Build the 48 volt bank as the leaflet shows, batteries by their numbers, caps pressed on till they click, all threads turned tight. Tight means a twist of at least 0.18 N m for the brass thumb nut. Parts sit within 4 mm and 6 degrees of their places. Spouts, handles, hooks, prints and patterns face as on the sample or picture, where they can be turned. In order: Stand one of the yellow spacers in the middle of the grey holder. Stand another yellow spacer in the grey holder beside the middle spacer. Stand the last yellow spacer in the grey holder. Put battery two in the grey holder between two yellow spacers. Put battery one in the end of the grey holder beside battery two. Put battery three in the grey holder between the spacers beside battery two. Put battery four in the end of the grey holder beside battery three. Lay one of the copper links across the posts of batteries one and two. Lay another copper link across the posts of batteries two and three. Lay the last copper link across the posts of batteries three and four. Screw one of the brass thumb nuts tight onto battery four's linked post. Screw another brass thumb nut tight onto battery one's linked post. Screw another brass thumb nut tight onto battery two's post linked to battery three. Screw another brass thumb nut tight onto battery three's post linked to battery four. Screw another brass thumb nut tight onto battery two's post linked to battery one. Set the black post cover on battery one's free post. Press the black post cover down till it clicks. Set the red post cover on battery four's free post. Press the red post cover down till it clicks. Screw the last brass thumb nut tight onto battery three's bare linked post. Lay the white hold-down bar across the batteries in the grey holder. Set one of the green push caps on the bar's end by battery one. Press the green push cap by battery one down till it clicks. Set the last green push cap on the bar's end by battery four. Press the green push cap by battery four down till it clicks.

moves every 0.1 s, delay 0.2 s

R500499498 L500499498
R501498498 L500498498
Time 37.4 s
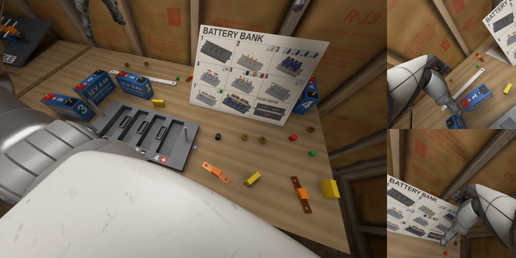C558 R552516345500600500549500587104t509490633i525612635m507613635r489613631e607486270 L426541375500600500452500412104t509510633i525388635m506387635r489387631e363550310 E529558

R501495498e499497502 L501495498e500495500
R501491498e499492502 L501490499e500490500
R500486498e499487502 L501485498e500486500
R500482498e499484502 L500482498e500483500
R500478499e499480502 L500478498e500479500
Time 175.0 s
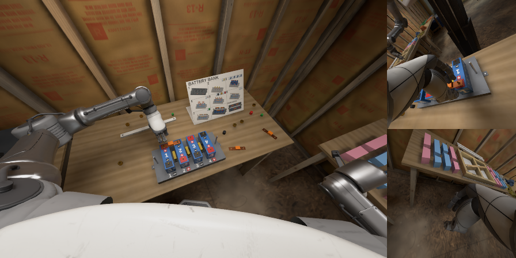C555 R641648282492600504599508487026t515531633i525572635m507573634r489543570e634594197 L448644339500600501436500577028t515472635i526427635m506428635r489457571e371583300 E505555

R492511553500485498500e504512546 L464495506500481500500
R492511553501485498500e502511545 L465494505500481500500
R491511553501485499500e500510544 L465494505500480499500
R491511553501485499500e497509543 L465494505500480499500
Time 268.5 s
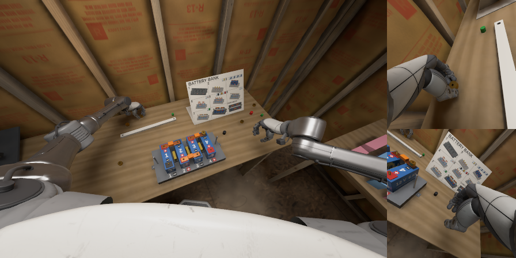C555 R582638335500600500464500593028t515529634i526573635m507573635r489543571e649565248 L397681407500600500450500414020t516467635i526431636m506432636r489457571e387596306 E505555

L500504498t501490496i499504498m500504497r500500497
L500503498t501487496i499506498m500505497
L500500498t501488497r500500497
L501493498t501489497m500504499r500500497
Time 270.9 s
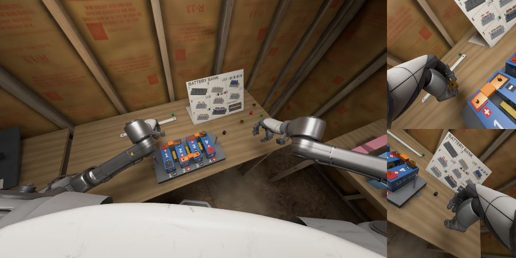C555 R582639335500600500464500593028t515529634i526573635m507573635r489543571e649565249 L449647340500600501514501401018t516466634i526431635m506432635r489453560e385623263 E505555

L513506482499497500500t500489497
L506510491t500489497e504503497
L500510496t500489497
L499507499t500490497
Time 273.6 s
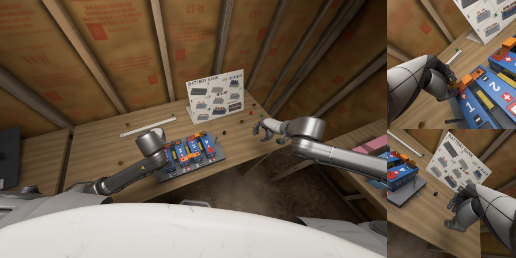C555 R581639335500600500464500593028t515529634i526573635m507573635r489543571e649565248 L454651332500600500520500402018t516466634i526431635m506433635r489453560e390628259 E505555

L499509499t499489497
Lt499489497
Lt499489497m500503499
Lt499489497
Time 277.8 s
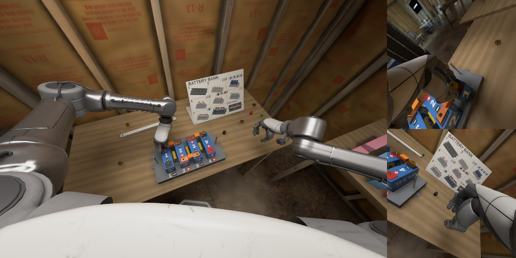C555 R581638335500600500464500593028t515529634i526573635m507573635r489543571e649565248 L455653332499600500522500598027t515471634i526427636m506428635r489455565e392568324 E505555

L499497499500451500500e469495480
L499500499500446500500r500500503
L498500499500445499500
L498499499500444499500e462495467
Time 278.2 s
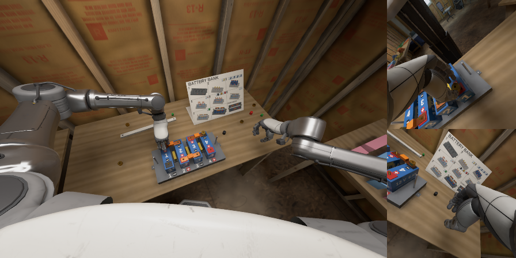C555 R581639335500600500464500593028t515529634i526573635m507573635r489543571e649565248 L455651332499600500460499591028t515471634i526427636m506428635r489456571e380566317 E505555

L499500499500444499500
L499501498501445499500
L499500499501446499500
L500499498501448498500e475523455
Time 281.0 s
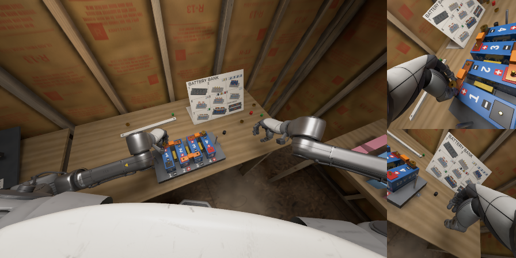C555 R582639335500600500464500593028t515529634i526573635m507573635r489543571e649565249 L455655332499600501456500410015t516465634i523433635m505436634r489456565e367605267 E505555

L499499499499553499500t503465484i500520492m501514493r500499497
L499499499499551499500t502470488i497516494m501512495r500499498
L499499499499548499500t501476491i497512496m501509496r500499498
L499499499499547499500t500479493i497511497m500508497r500498499
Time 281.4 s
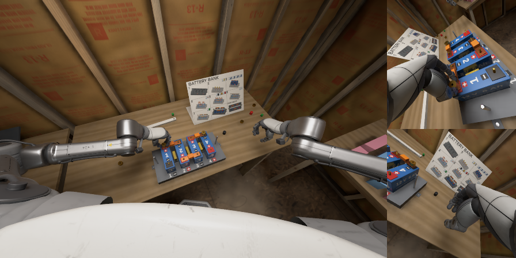C555 R582639335500600500464500593028t515529634i526573635m507573635r489543571e649565248 L455655332499600500406499465014t516465633i527434635m507435634r489455561e358577285 E505555

L498500499499546500500t500481493i497510496m500507497e524463549
L499500499499548500500t500482494i497511496
L499500498499551500500t500481493i497513495
L500499497499554500500t501474490i496517494m500512495
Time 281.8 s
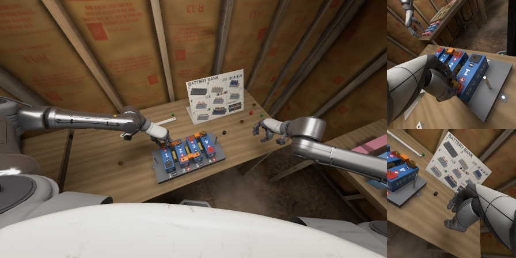C555 R581639335500600500464500593028t515529634i526573635m507573635r489543571e649565248 L454655332500600501402500522015t516465633i527433636m506435634r489453560e363562301 E505555

L500499498499554501500t503466485i496520492m499516493
L500499498499554501500t503462481i496522491m499518491e541506534
L500499498499554502500t503462481i496522491
L500499498500554502500t503462482
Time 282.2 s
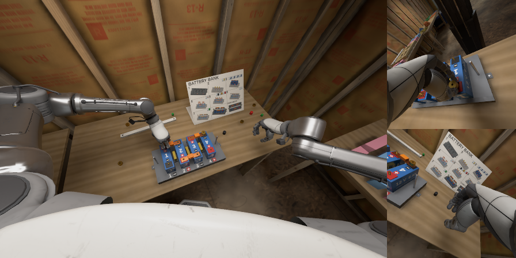C555 R582639335500600500464500593028t515529634i526573635m507573635r489543571e649565248 L455655332501600500452500588014t516465633i527434635m505435634r489453560e379563316 E505555

L499499498500553501500t502466485i495519493m501515493e539501525
L499499498500541501500t501483494i498509497m501507497
L499499498500523501500t500499500i501500500m499500500
L498499498500509501500t500500499i501500500m499500500
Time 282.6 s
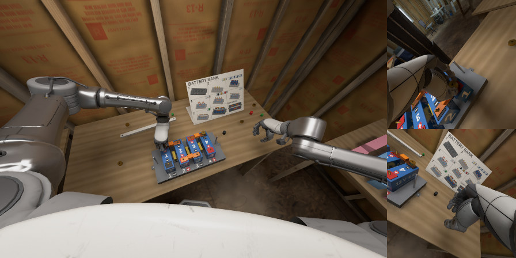C555 R581638334500600500464500593028t515529634i526573635m507573635r489543571e649565248 L454654332501600500520500598015t516465634i527434635m506435634r489453560e393563326 E505555

Li500499500m500499500
Lt500499500
Lt500499500i500498500m500498500
Lt500502500i500496500m500496500
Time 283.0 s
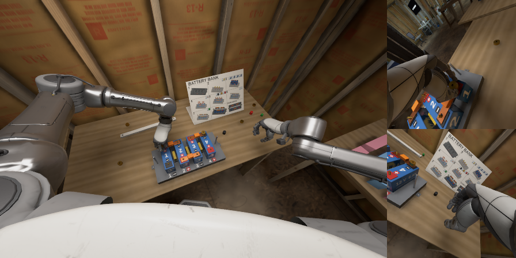C555 R581638335500600500464500593028t515529634i526573635m507573635r489543571e649565248 L454654332500600500528500596019t516468634i527433635m505434635r489453560e395564327 E505555

Lt500502499m499495500
Lt500502499m500497500
L499495499500495500500i500498500r500501501
L500489499500487500500t500501501i499499500m501500500r500502505
L500488499500473499500i499499500m502499500r500501506
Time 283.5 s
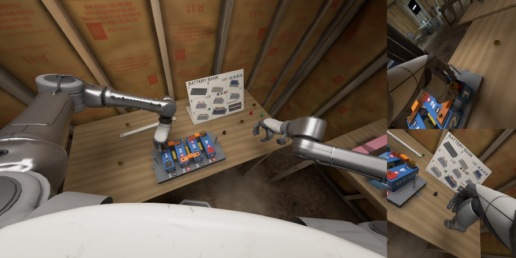C555 R581638335500600500464500593028t515529634i526573635m507573635r489543571e649565248 L454654332500600500527500596025t515470633i527429635m504429635r489453560e394563327 E505555

L499493499500458499500i499499500r500501506
L498498499500448500500m501499501r500501506e466497478
L497500499500445500500
L498500499500445499500i499500500r500501503
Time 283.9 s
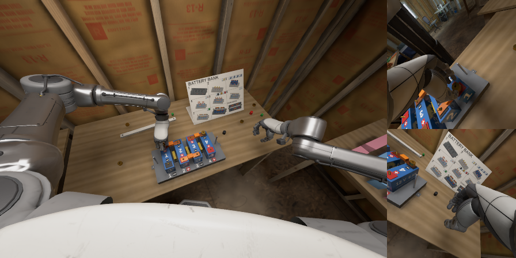C555 R581638335500600500464500593028t515529634i526573635m507573635r489543571e649565248 L455651331499600500482500598027t515471634i526428635m506428635r489455567e383561320 E505555

L499500499500445499500e463494468
L499500499501446499500
L499500499501448499500
L499500499501450499500e472505465
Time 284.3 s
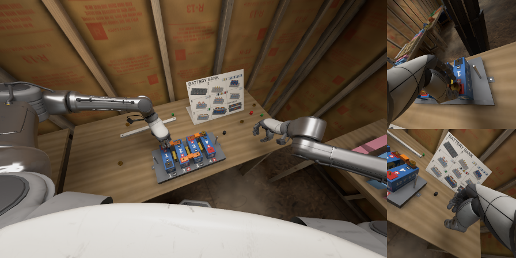C555 R582639335500600500464500593028t515529634i526573635m507573635r489543571e649565248 L455651332499600499417499556028t515471634i525427635m506428636r489456571e369559308 E505555

L500499498501452499500e474524458
L501499497501453498500
L501500497502451499500
L501500498502448499500
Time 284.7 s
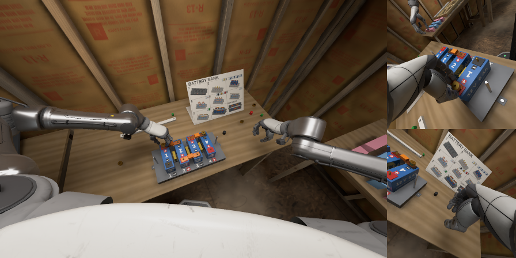C555 R582639335500600500464500593028t515529634i526573635m507573635r489543571e649565248 L454651332499600499401498489028t515471634i525427635m506428636r489456571e358567292 E505555

L500500500502445499500
L499500500502444500500
L499500500502443501500
L500499500502444501500
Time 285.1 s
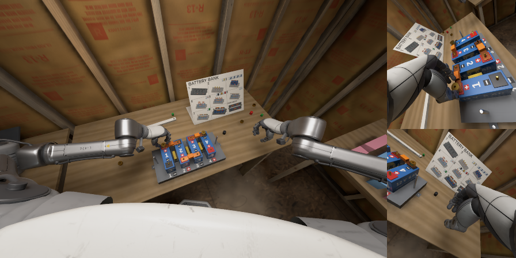C555 R582638335500600500464500593028t515529634i526573635m507573635r489543571e649565248 L455651332500600499434499425028t515471634i525427635m506428636r489456571e361594273 E505555

L500499499501444501500
L500500499501446501500e564557495
L500506498501458501500
L500511498500473502500t500498500i500502500m500502500
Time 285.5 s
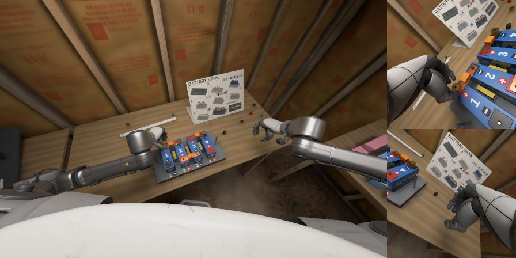C555 R582638335500600500464500593028t515529634i526573635m507573635r489543571e649565249 L454651333501600499498499400028t515471634i525427635m506428636r489456571e376615267 E505555

L499509498500486502500t501495500i500505500m500505500
L499504499m500506500
L499501499t500501500i500505500m500505500
Lt501490497i500504499m500504498
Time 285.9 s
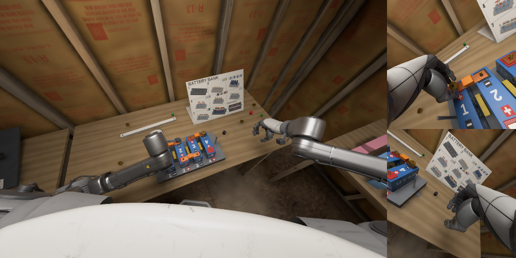C555 R581639335500600500464500593028t515529634i526573635m507573635r489543571e648565248 L454654332500600500541500409024t515470634i525429635m506430636r489456571e391627265 E505555

Lt503468488i498513495m500513493r500500498
L499500499500503500500t507451474i497522490m499522487r500500497
L499500500500521500500t508449470i496524489m499524486r500500497e471482503
L499500500500541500500t508449469i495525488m499526485r500500497
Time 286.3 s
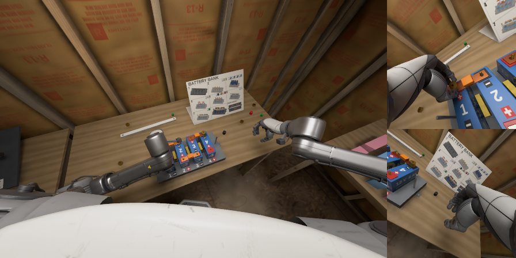C555 R581639335500600500464500593028t515529634i526573635m507573635r489543571e649565248 L455655332500600500541500409016t516467634i525435635m507433635r489456570e391627265 E505555

L498499500500551500500t507450470m500524487r500500497e438448508
L497499500500553499500t506453473i496525489m501522489r500500497
L499500500500554499500t505459478i492520491m500519490r500500497
L500499499499554499500t504465484i490515494m499516493r500499497
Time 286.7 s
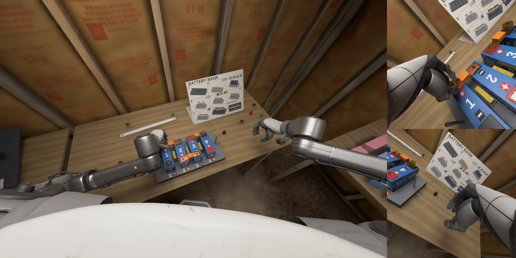C555 R581638335500600500464500593028t515529634i526573635m507573635r489543571e649565249 L455655333499600500486500401012t516464633i531436634m506435634r489456566e370609268 E505555

L501499499499554499500t503472489i490511496m499512495r500499497
L500500499499553498500t502480493i495510496m502508497r500499497e484429546
L500500499499550498500t501486496i497508497m501506498
L500500498499548499500t501487497i498507498m502504499r500499498
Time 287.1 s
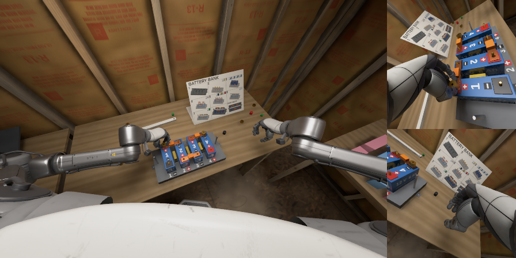C555 R582639335500600500464500593028t515529634i526573635m507573635r489543571e649565249 L455655332499600500421499439014t516465633i526434635m505435634r489455562e358581282 E505555

L499500499499545499500t501482495i497510497m501506498r499498499
L498500499499543500500t503472489i497515494m501510495
L498500499500543500500t503471488i496518493m500511495
L499500498499548500500t502473489
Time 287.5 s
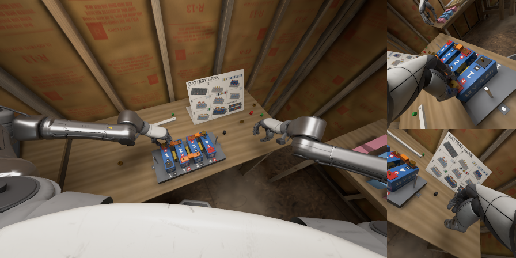C555 R582638335500600500464500593028t515529634i526573635m507573635r489543571e649565248 L455655332500600500400500494015t516465634i527433635m506436634r489454560e362561298 E505555

L500500498499552500500t503472488i495519492m500513494
L500500498499554501500t503472488
L500499498499554501500t502472488i496519493
L500499498499554501500t502471488e542506531
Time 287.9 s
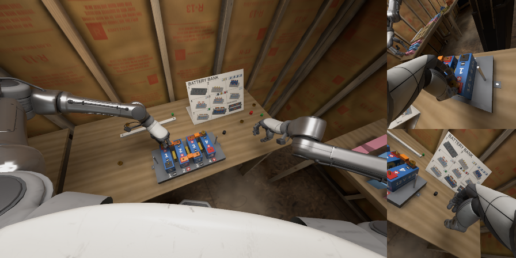C555 R581638335500600500464500593028t515529634i526573635m507573635r489543571e649565248 L454655332501600501423500564014t516464634i526432635m505435635r488453560e376557315 E505555

L500500498499554501500t502471488
L500500498500554501500t502472488
L499500498500548501500t501481493i498513496m500508497e536502520
L499500498500531501500t500495499i499503499m500502499
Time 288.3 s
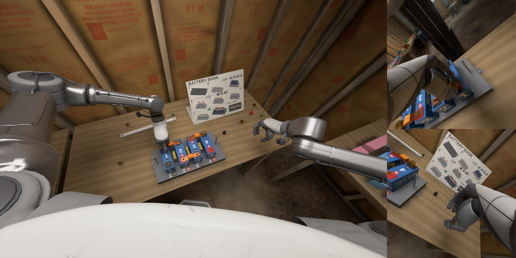C555 R581639334500600500464500593028t515529634i526573635m507573635r489543571e649565248 L454655332501600500490500599014t516464634i526433635m505435634r488453560e391560326 E505555

L498499498500514501500t500501500i500499500m500499500
hold
L498500499i500499500m500499500
Lt500499500i500498500m500499500
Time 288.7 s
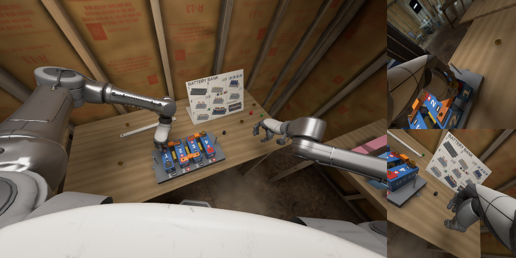C555 R581639335500600500464500593028t515529634i526573635m507573635r489543571e648565248 L454655332500600500527500596017t516466634i526432635m505434635r488453560e396559329 E505555

Lt500502499i500496500m500496500
Lt499504500i500496500m501494500r500502504
Lt499505500m501494500r501503507
L499497499500498500500t500503500i499499500m502497500r501502508
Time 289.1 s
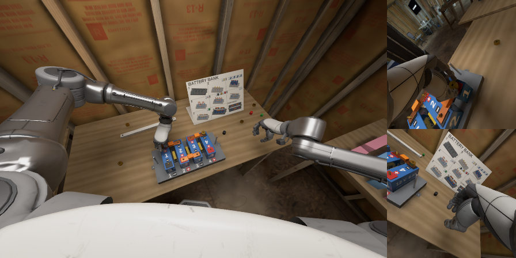C555 R581639335500600500464500593028t515529634i526573635m507573635r489543571e649565248 L455655332500600500528500596021t516468634i526430635m505432635r488453560e397559329 E505555

L499491499500491500500t500501500m501500500r500501506
L499488499500479500500r500500504
L499491499500464499500r500500503
L499497498500452499500r500500502e467496481
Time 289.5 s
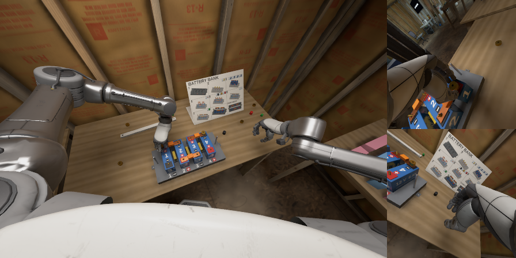C555 R581639335500600500464500593028t515529634i526573635m507573635r489543571e649565248 L454653332499600500519500598029t515472634i525427635m507427635r489456569e394558328 E505555

L498500498500446500500
L498499499500444500500
L499499499500444499500e463493471
L499500499501446499500
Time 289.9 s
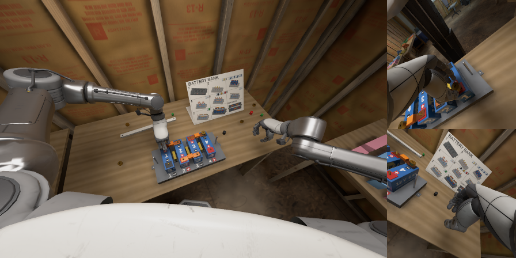C555 R581638335500600500464500593028t515529634i526573635m507573635r489543571e649565248 L455651332499600500461500592029t515472634i525427635m507427635r489456571e383556321 E505555

L499500499501450499500
L499500499501454499500
L500500498501456499500e474511468
L501499497501457498500e472533457
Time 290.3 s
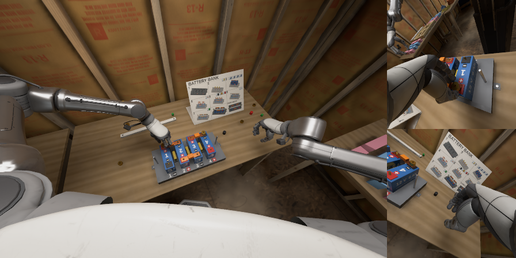C555 R582638335500600500464500593028t515529634i526573635m507573635r489543571e649565248 L454651332499600500405499532029t515472634i525427635m507427635r489456571e367552307 E505555

L501499497501457498500
L500500497501453499500
L500500498501448500500
L500500499502444500500
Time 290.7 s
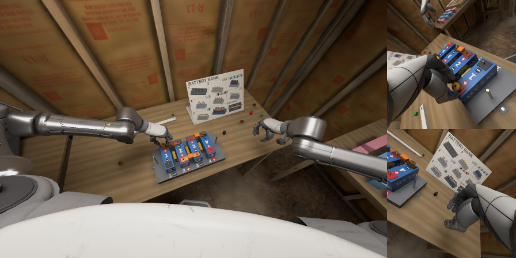C555 R582638335500600500464500593028t515529634i526573635m507573635r489543571e649565248 L455651332499600499402499479029t515472634i525427635m507427635r489456571e359563294 E505555

L500499500503443500500
L500499500503444500500
L500500500502444500500
L500500499501444501500e554565492
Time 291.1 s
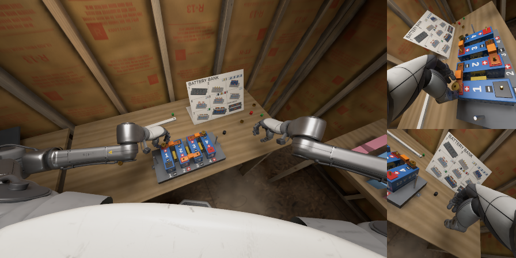C555 R582638335500600500464500593028t515529634i526573635m507573635r489543571e649565248 L455651332500600499444499417029t515472634i525427635m507427635r489456571e360591276 E505555

L500501499501447501500
L500506498501460502500
L500511498500474502500t500499500i500502500m500501500
L500508498500487501500t501496500i500505500m500504500
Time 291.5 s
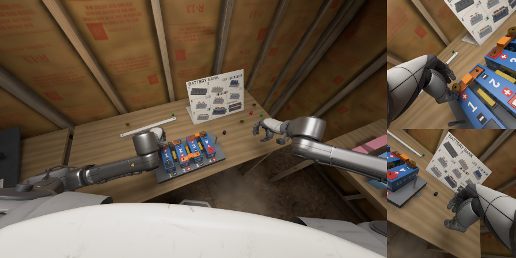C555 R581639335500600500464500593028t515529634i526573635m507573635r489543571e649565248 L455652333502600500526500403029t515472634i525427635m507427635r489456571e384621269 E505555

L499504498
L498501499t501496500i500505500m500504500
Lt500501500i500504500m500504500
Lt500494498i500503499m500502499
